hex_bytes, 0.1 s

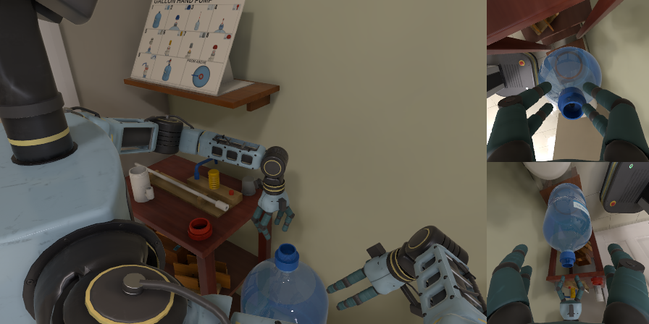R 247 559 483, -31 84 45, -83 0 -56, 112, tips 19 -66 131, 19 66 131, -19 66 131, -19 -66 131. L 80 595 719, 1 100 0, 85 -1 52, 44, tips 19 29 131, 19 -31 131, -19 -31 131, -19 30 131. Base. Camera 1453, -1 46 89, 100 1 0

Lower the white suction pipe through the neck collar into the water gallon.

8008008008008008000008008008008008008008008008008008008009497AC7AD7EA803769AA78007E47FA8008008008008008008007E47FB800800800
